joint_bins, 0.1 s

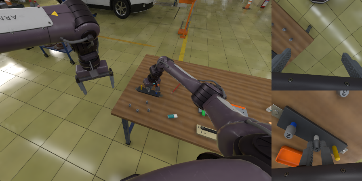R joints 56 33 -49 49 -66 -34 83, 654 -323 50, 26 0 -97, 0 100 0, 15. L joints 120 7 -111 81 -78 32 161, 512 7 316, 0 0 -100, 0 100 0, 110. Torso joints 831. Camera 131 -28 690, 62 -22 -75, -34 -94 0

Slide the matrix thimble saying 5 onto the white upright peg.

128 128 128 128 128 128 128 88 128 128 128 128 128 128 128 255 128
